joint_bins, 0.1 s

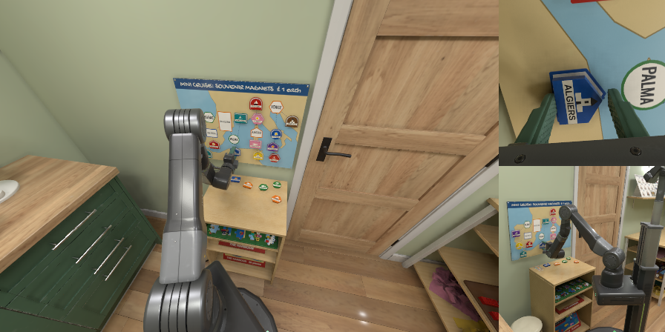R joints 35 61 88 18 -64 -99, 556 -495 186, 63 -77 5, -3 4 100, 54. Torso joints 451. Base. Head -40 40. Camera -103 -57 742, 59 -49 -64, -64 -77 0

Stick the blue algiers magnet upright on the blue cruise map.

128 127 128 128 132 127 124 128 128 128 128 128 128
